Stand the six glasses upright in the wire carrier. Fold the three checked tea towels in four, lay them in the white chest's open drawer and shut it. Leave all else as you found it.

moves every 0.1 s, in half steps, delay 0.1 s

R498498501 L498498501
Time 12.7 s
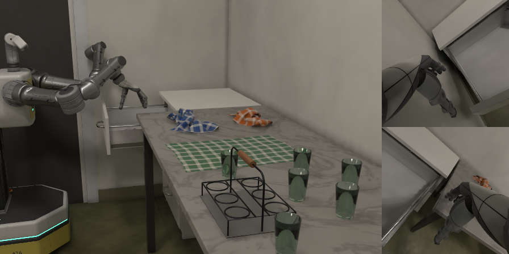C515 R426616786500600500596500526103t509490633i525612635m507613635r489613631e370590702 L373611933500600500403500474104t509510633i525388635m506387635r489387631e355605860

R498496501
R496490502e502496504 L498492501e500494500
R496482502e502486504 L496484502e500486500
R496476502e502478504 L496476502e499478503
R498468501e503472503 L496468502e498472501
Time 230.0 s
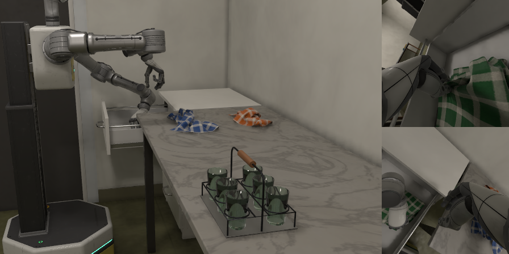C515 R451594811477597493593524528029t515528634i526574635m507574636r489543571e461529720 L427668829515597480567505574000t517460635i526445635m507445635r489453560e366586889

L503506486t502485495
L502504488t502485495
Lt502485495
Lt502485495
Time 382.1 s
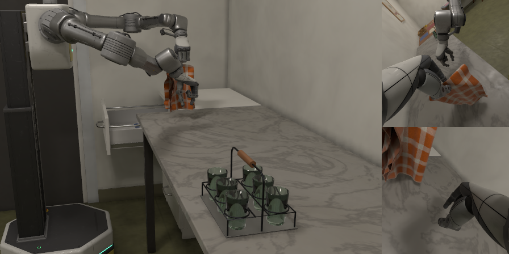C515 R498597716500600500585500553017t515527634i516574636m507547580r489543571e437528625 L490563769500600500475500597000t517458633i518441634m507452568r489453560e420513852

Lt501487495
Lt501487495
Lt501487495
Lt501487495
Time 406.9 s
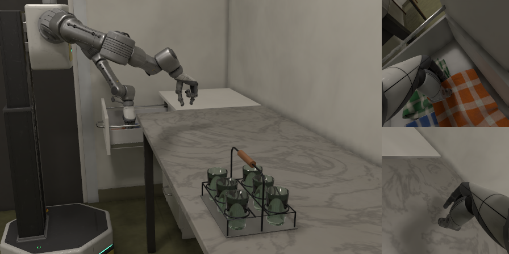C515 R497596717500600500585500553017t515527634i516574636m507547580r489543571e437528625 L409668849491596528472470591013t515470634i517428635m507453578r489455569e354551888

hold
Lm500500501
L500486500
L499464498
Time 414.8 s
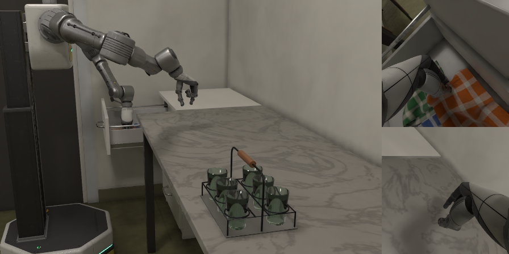C515 R497596717500600500585500553017t515527634i516574636m507547580r489543571e437528625 L406667848493590543486457589000t517460635i518443636m507453572r489455563e356553887

Lt498512500i499485500m500500502r500500505
Lt499505500i499494500m500500502
Li500499500m500500502
hold
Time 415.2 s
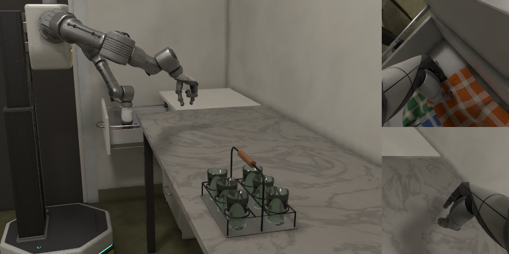C515 R497596717500600500585500553017t515527634i516574636m507547580r489543571e437528625 L406667848493590543486456589018t515473634i517426635m507452578r489457571e356553887

L498500501504500500500
L498500501509500500500
L499502503514500503500
L499502503519500503500
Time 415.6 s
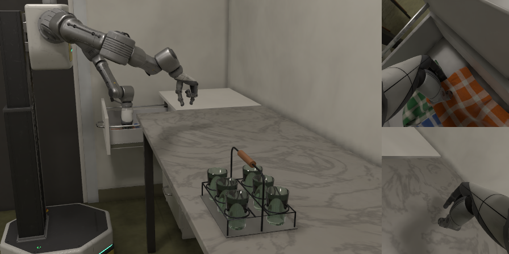C515 R497596717500600500585500553017t515527634i516574636m507547580r489543571e437528625 L406668849493589546486454588018t515473634i517426635m507453580r489456571e356553887

L498504505519500503500
L495506509516500502500
L495506509513502501500
L496504506509502500500
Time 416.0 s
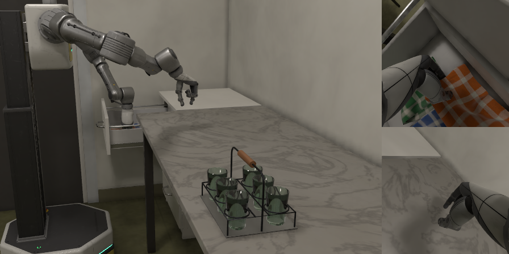C515 R497596717500600500585500553017t515527634i516574636m507547580r489543571e437528625 L406668851491582556487443581018t515473634i517426635m507453580r489456571e358556885

L497502503506500499500
hold
hold
L500498500
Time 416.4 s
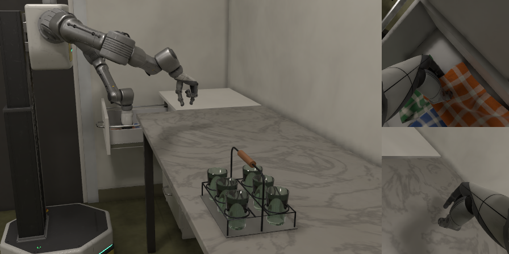C515 R497596717500600500585500553017t515527634i516574636m507547580r489543571e437528625 L405669852491579560488439578018t515473634i517426635m507453580r489456571e358558884

Lt500498500i499500500
Lt501495500i500503500
hold
Lt501496500
Lt501497500i500503500
Lt500497500
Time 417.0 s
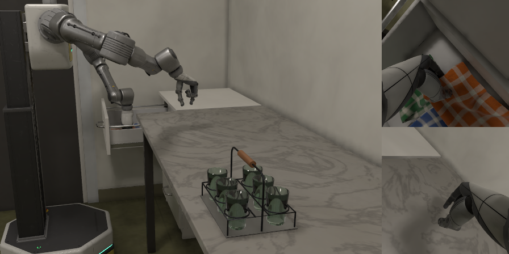C515 R497596717500600500585500553017t515527634i516574636m507547580r489543571e437528625 L405669852491579560488439578011t516467634i517428635m507453580r489456571e358558884

Lt500497500i499503500
Lt501497500i500503500
Lt501497500i500504500
Lt500497500i500504500
Lt500497500i500504500
Lt500497500i500504500
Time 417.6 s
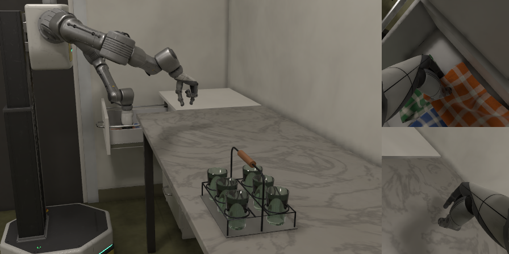C515 R497596717500600500585500553017t515527634i516574636m507547580r489543571e437528625 L405669852491579560488439578004t516463634i517433635m507453580r489456571e358558884

Lt500497500i500504500
Lt500497500i500504500
Lt501497500i501505500
Lt501497500i501505500
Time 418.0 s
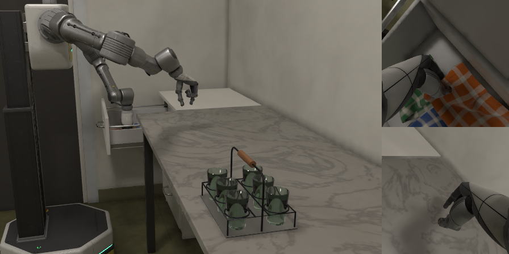C515 R497596717500600500585500553017t515527634i516574636m507547580r489543571e437528625 L405669852491579560488439578000t517459634i517437636m507453580r489456571e358558884

Lt501496500i501505500
Li501506499
Lt501494500i501507499
hold
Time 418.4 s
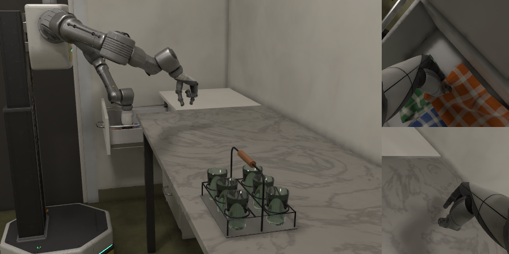C515 R497596717500600500585500553017t515527634i516574636m507547580r489543571e437528625 L405669852491579560488439578000t517459635i518440636m507453580r489456571e358558884

Lt501491497i501510497r500500499
Lt502483494i503518494m500500497r500500497
Lt503477491i504523491
Lt503477492m500500497r500500497
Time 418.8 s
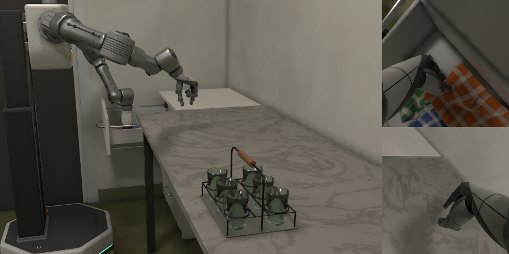C515 R497596717500600500585500553017t515527634i516574636m507547580r489543571e437528625 L405669852491579560488439578000t517459636i518441637m507452579r489456570e358558884

Lt503477492m500500497r500500497
Lt503477492m500500497r500500497
Lt503477491m500500497r500500497
Lt503477491m500500497r500499497
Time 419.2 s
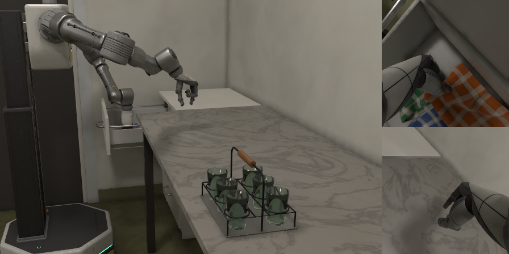C515 R497596717500600500585500553017t515527634i516574636m507547580r489543571e437528625 L405669852491579560488439578000t517459636i517441636m507452575r489456566e358558884

Lt503477491m500500497r500499497
L498496501498500501500t503477492m500500497r500499497
L498488505496500500500t503477492m500500497
L500476509493498499500t503477492m500500497r500499498
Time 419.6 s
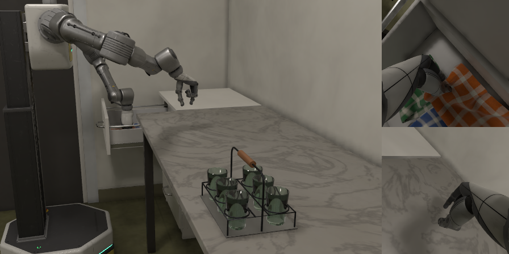C515 R497596717500600500585500553017t515527634i516574636m507547580r489543571e437528625 L405669852491579560488439578000t517459636i517442636m507452571r489455562e358557884

L499466513488498498500t503477492m500499497
L499460518484498498500t503477491r500498499
L500456520482498499500t503477491
L500454520484496498500t503477491
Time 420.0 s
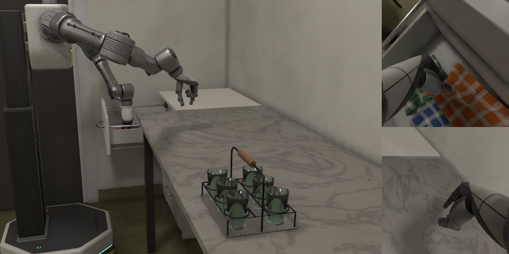C515 R497596717500600500585500553017t515527634i516574636m507547580r489543571e437528625 L405663854491584553486446583000t517459636i517441636m507451568r489454560e355551888

L500456520484496498500t503477492
L497456519484498498500t503477492
L497454519484498498500t503477492
L497456519483498496500t503477492
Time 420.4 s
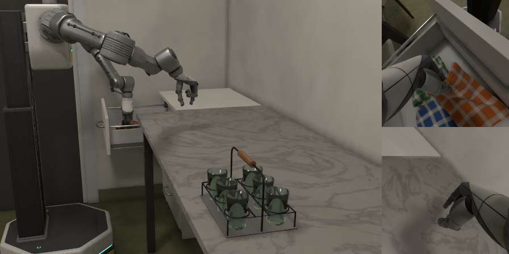C515 R497596717500600500585500553017t515527634i516574636m507547580r489543571e437528625 L405654858492590543484456589000t517459636i517441636m507451568r489453560e352540893

L497460519484498498500t503477492
L498464516487498499500t503478491e498458510
L498470512488498498500t503478491
L497476508493498499500t503478492
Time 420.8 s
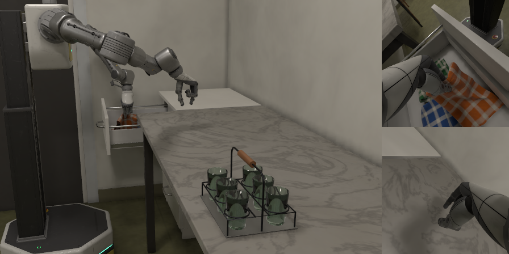C515 R497596717500600500585500553017t515527634i516574636m507547580r489543571e437528625 L405646861493594533482466592000t517458636i517441637m507451568r489453560e349530896

L497486503496498500500t503478492
L498494501t503477492
Lt503477492
Lt503477492
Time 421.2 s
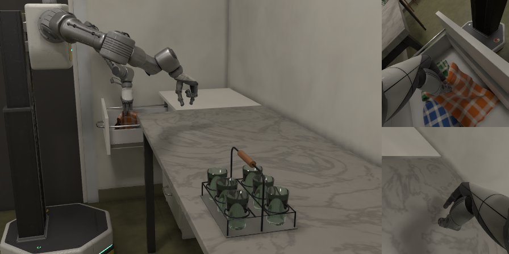C515 R497596717500600500585500553017t515527634i516574636m507547580r489543571e437528625 L405642863494596528481471594000t517459635i517441636m507451568r489453560e348527897

Lt503478492
Lt503478492
Lt503478492
L497496499t503478492
L498486501495500498500t503478492
L500472500490498498500t503478492
L501458502485496496500t503478492
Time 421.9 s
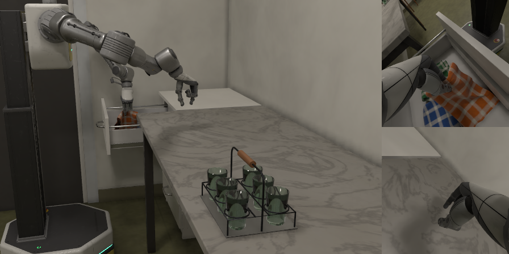C515 R497596717500600500585500553017t515527634i516574636m507547580r489543571e437528625 L405642863494596527480472594000t517458636i517441637m507451568r489453560e347526897

L499450503481494495500t503478492
L501446502479494496500t503478492
L503448497481496495500t503478492
L505450487481498495500t503478492
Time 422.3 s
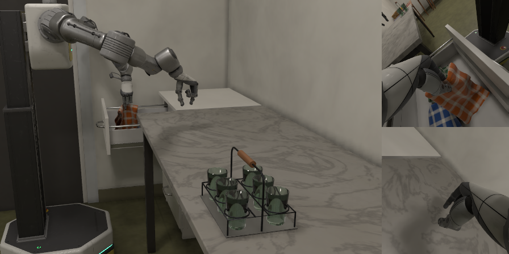C515 R497596717500600500585500553017t515527634i516574636m507547580r489543571e437528625 L405633863496599516477483596000t517458636i517441637m507451568r489453560e343519898

L506452480481498497500t503478492
L506458478483500496500t503478492
L506464478488500497500t503478492
L504470483490500498500t503478492
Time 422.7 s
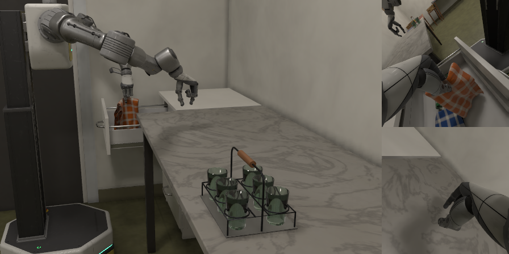C515 R497596717500600500585500553017t515527634i516574636m507547580r489543571e437528625 L407622859500600501475499597000t517458636i517441637m507451568r489453560e340514899

L503478488491500500500t503478492
L501488493t503478492
L498496496497500499500t503478492
Lt503478492
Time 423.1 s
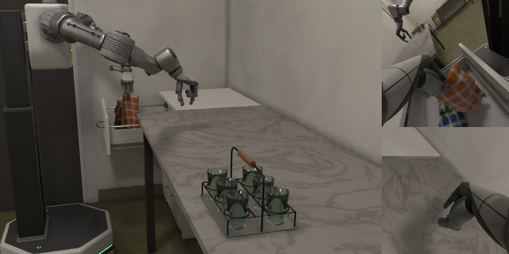C515 R497596717500600500585500553017t515527634i516574636m507547580r489543571e437528625 L408618856501600496475504597000t517458636i517441637m507451568r489453560e339513899

Lt503478492
Lt503478492
Lt503478492
Lt503478492
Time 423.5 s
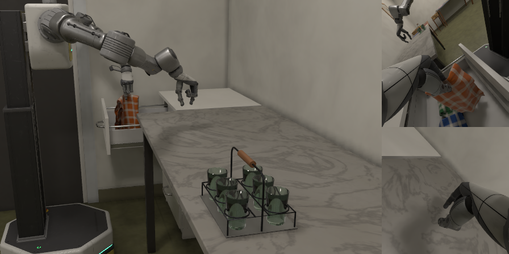C515 R497596717500600500585500553017t515527634i516574636m507547580r489543571e437528625 L408618856501600495475505597000t517458636i517441637m507451568r489453560e339513899

Lt503478492
Lt503478492
Lt503478492
Lt503478492
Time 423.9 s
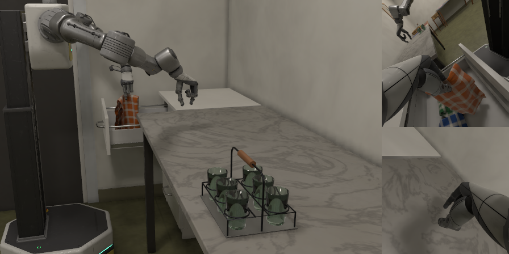C515 R497596717500600500585500553017t515527634i516574636m507547580r489543571e437528625 L408618856501600495475505597000t517458636i517441637m507451568r489453560e339513899

Lt503478492
Lt503478492
Lt503478492
Lt503478492
